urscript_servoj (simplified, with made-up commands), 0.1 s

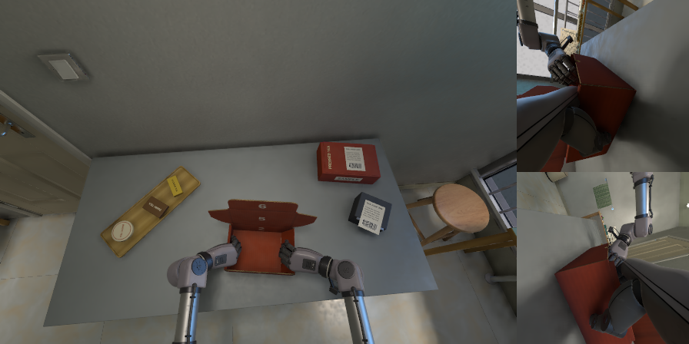R joints -19 4 102 69 -64 -127, 335 -109 48, 57 32 -75, -15 95 29, 28, tips 15 20 124, 22 64 125, 5 62 124, -12 62 122, -31 62 109. L joints -18 -8 102 40 -62 -127, 357 106 25, 62 -6 -78, 12 99 1, 4, tips 14 -36 123, 21 -55 123, 5 -55 125, -11 -55 121, -30 -55 109. Torso joints 592. Base. Head 0 63. Camera 223 0 905, 45 0 -89, 0 -100 0
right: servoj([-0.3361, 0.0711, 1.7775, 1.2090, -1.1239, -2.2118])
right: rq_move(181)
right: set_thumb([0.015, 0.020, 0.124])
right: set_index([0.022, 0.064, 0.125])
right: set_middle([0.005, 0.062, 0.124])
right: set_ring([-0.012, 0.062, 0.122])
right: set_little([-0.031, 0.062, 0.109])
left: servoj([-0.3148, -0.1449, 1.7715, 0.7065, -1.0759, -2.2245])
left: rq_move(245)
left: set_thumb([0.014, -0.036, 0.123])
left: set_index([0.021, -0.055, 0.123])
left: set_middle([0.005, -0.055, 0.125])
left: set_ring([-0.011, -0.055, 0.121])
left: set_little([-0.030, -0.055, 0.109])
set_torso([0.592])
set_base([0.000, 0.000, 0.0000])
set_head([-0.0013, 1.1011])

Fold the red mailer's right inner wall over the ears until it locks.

right: servoj([-0.3384, 0.0695, 1.7755, 1.2071, -1.1063, -2.2293])
right: rq_move(233)
right: set_thumb([0.015, 0.038, 0.120])
right: set_index([0.021, 0.052, 0.122])
right: set_middle([0.005, 0.056, 0.123])
right: set_ring([-0.012, 0.057, 0.122])
right: set_little([-0.030, 0.057, 0.109])
left: servoj([-0.3188, -0.1394, 1.7431, 0.7405, -1.0398, -2.2756])
left: rq_move(255)
left: set_thumb([0.019, -0.064, 0.111])
left: set_index([0.020, -0.048, 0.119])
left: set_middle([0.005, -0.047, 0.121])
left: set_ring([-0.012, -0.052, 0.120])
left: set_little([-0.030, -0.054, 0.109])
set_torso([0.591])
set_base([0.000, 0.000, 0.0003])
